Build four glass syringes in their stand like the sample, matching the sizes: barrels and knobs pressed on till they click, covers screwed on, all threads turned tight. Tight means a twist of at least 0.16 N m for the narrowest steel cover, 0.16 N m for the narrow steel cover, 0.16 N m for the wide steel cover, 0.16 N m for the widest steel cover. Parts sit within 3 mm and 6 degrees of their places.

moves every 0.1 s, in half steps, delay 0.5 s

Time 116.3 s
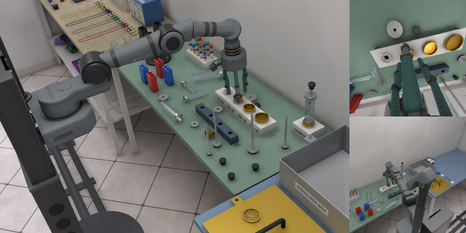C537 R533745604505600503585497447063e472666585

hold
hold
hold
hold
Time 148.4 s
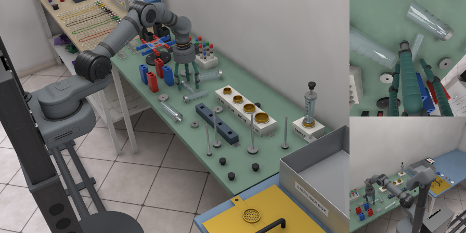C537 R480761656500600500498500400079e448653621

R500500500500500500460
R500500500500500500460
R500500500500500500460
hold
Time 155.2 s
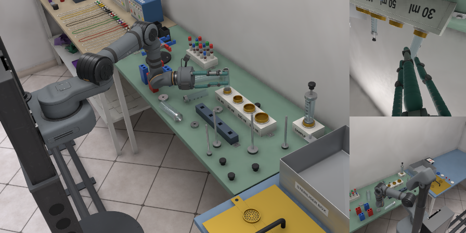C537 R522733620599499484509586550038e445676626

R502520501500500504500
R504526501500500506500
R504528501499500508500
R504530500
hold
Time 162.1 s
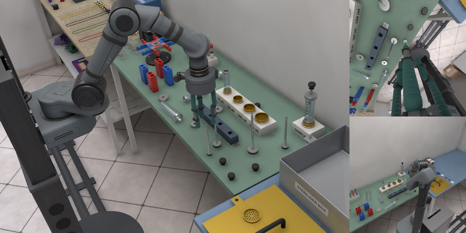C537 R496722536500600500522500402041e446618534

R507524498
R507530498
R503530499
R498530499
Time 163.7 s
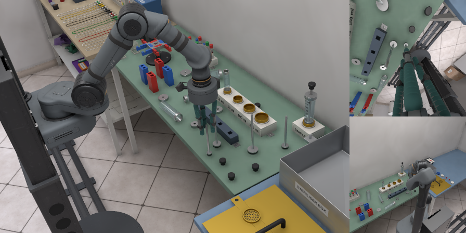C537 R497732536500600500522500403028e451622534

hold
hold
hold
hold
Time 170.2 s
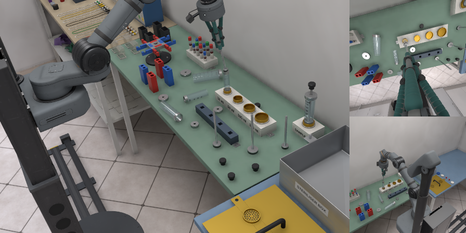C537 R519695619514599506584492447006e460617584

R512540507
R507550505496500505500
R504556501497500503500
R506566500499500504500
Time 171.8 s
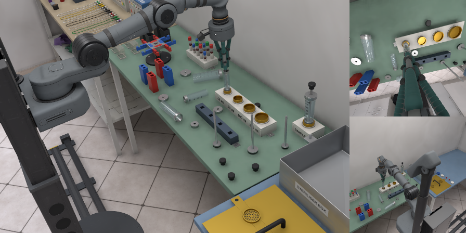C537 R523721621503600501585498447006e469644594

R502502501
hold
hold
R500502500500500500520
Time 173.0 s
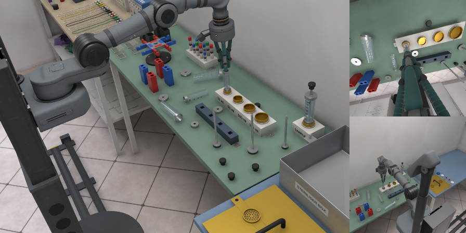C537 R523721621503600501585498447019e469643593

R496440499
R482442485
R467462470e481426460
R455482457499500502500
R442518441499498502500
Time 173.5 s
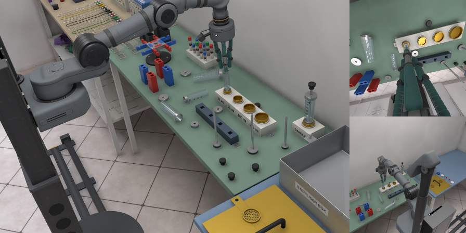C537 R523721621503600501585498447027e469643593

R430550432499490502500
R426568430499472504500
R429574434499456504500
R432580437499448504500
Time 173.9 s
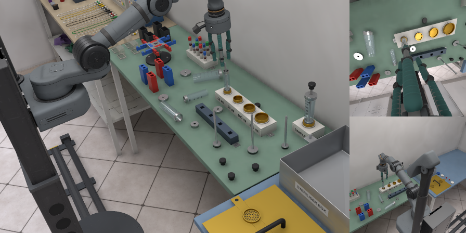C537 R517710616504600501585497447057e464626586

R434582438499448504500
R440580440499448504500
R444578446499452504500
R452572453499458504500
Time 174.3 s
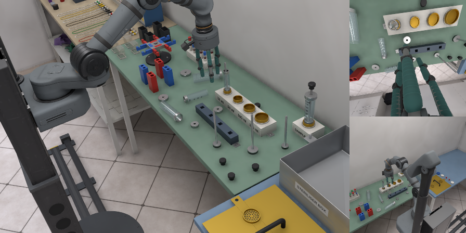C537 R505721603504600501591497460056e460618576

R463566464499464504500
R478558479499476502500
R487548489500486500500
R495526496500494500500
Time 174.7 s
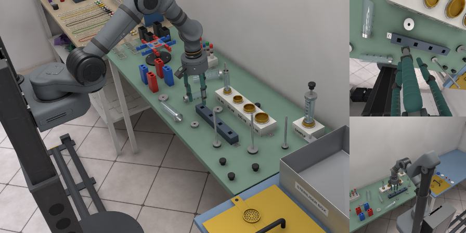C537 R490740588502600500600498502056e459620568

hold
hold
hold
hold
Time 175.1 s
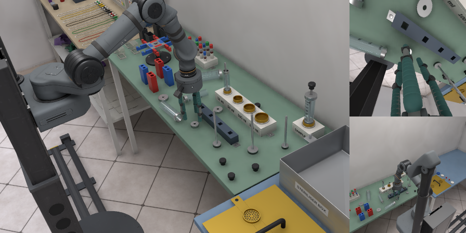C537 R485753582501600500598500522056e461627568

R502510501
R504522501
R504530501
R502532501
R500520500
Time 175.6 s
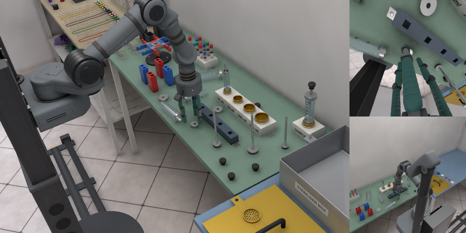C537 R485754582500600500597500522056e461628568

hold
hold
hold
hold
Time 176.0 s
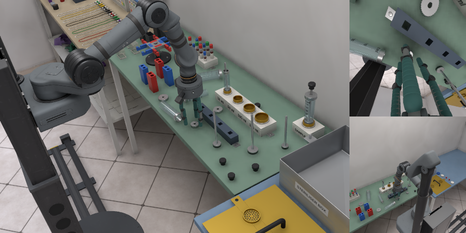C537 R485758582500600500597500522056e463631569

R502500501500500500465
hold
hold
hold
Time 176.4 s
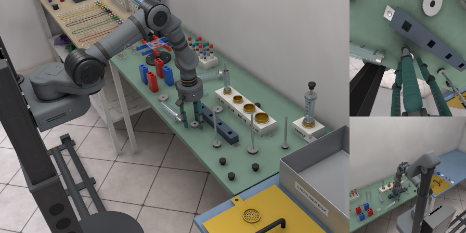C537 R485761582500600500597500522056e464634569

hold
hold
hold
hold
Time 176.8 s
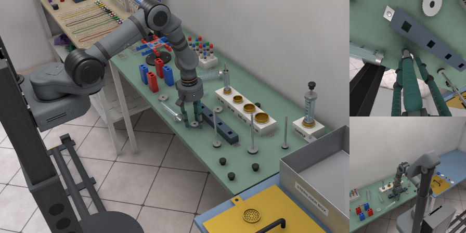C537 R485761582500600500597500522045e464634569

hold
hold
hold
hold
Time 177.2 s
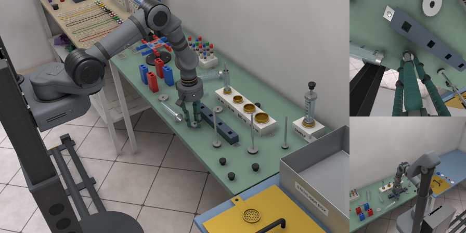C537 R485761582500600500597500522033e464634569

R506466507
R515432517502504501500
R536414535502508501500
R556412554503510499500
R569410566501512498500
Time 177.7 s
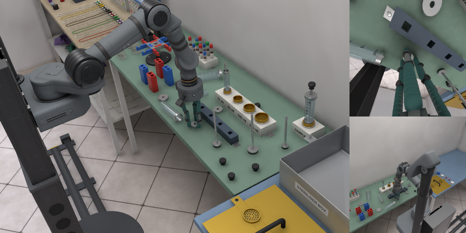C537 R485761582500600500597500522032e464634569

R570408568501514496500
R569406566503514497500
R569404566503514497500
R571408566503512497500
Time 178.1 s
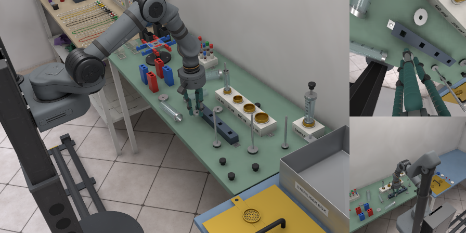C537 R492744589501600501598499518032e461624570

R570416568501512496500
R566430562501512498500
R559444557501510498500
R544482541501508496500
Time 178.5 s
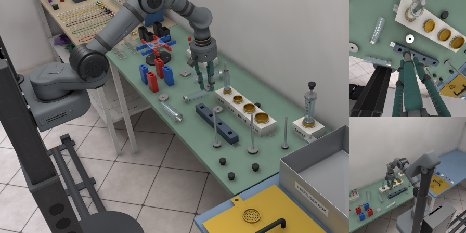C537 R505726602502600503600498509032e461620574

R528518528
R516526513501502498500
hold
hold
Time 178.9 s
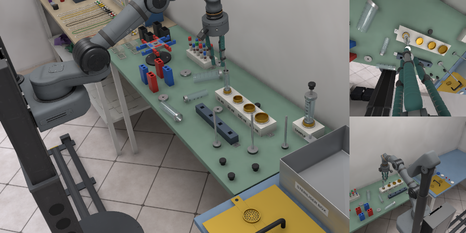C537 R520707618503600504600497499032e466628587

R500500500
hold
hold
R499510502497500501500
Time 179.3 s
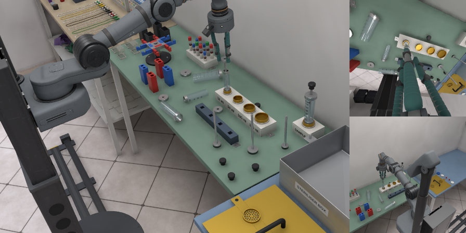C537 R523710622504600504600496497032e468636591

R499518502495500502500
R499518502
R499516502
R500514500
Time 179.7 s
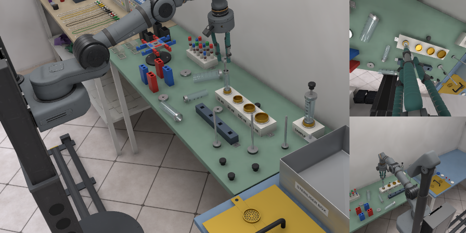C537 R524711622504600505600496497032e468636591

R501514498
R500516500
hold
hold
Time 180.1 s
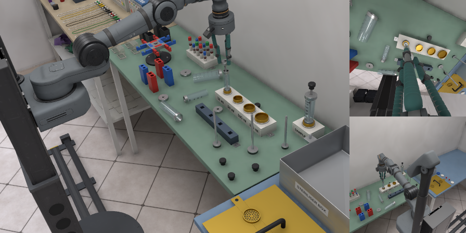C537 R523714622503600502600497497032e468641593

hold
R503494499
R503476503501500498500
R502476527503500493500
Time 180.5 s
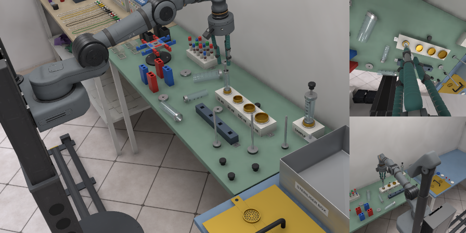C537 R523714622504600503600496497032e468640593

R499486547504500491500
R501496537503500493500
R502502516
hold
R501498496
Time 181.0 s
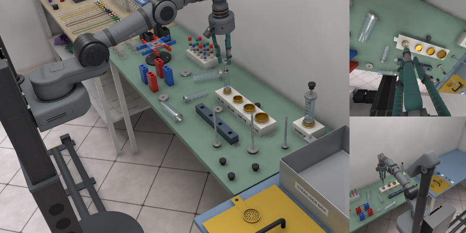C537 R524712622504600503600496497032e468639593

hold
hold
hold
hold
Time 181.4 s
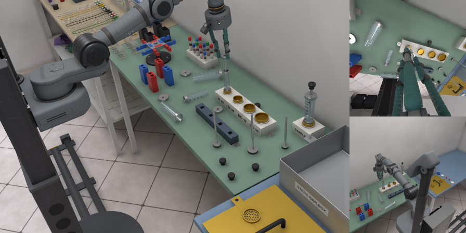C537 R523711629509599505600491497032e466637596

R495502470497500507500
R491506445493500512500
R495510457496502511500
R497514486
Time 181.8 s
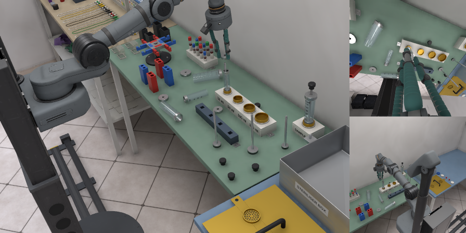C537 R524711629509599505600491497032e466637596

R496516500497500501500
R499514502
R501514498
R501514498499500502500
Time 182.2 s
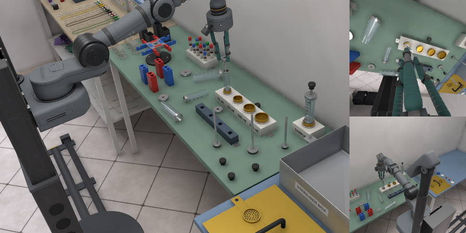C537 R523711623505600502600495497032e468638594

R500510500
R499504502500500500500
hold
R501498498
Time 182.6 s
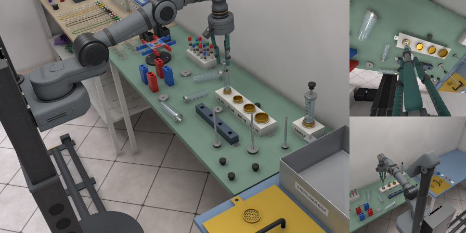C537 R522714622502600501600498497032e468641594

hold
hold
R499508502500452500500
R500516500498406499500
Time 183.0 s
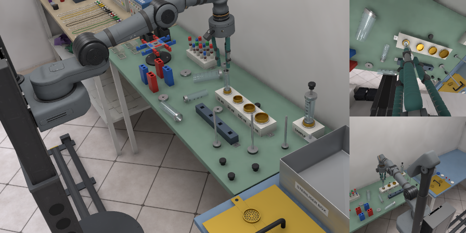C537 R523716621502600501600498497032e469643594

R502522501498388499500
R504524501498388499500
R504520501498388499500
R504516501499396497500
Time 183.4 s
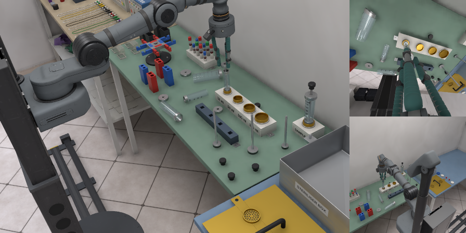C537 R523716621502600501600498500032e469643594

R502514501501436498500
R500520500500484500500
R500520500501542503500
R498518499500588504500
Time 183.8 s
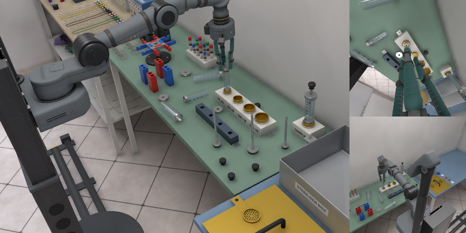C537 R523721622502600501575498566032e469645594

R498514499500608504500e499518502
R499512502502612501500e503510497
R502512501502614501500e499506497
R500512500502614501500e501504498
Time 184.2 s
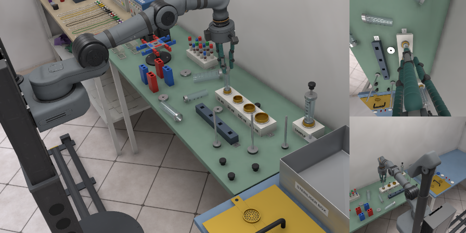C537 R524722622504600502539497592033e469645594

R502512501502612501500e503504499
R501512498502612501500e504502501
R501512498502612501500
R502512501502614501500
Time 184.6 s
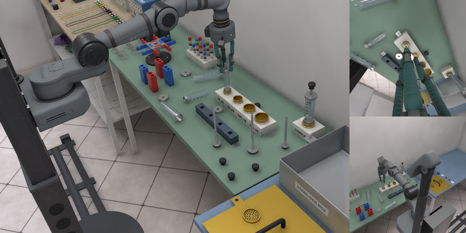C537 R523723622503600501592497538033e469647594

R500510500501614503500
R500510500501612503500
R500510500501612503500e500508500
R498510499501614503500e501510498
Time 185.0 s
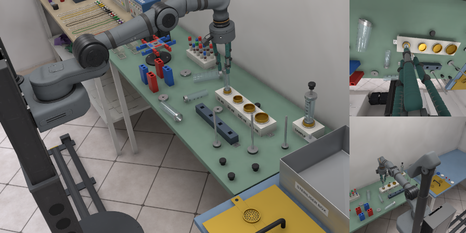C537 R523723622503600502595498468032e469647593

R498510499501614503500e499508497
R497510501501614503500
R497508501504612501500
R499508502504612501500
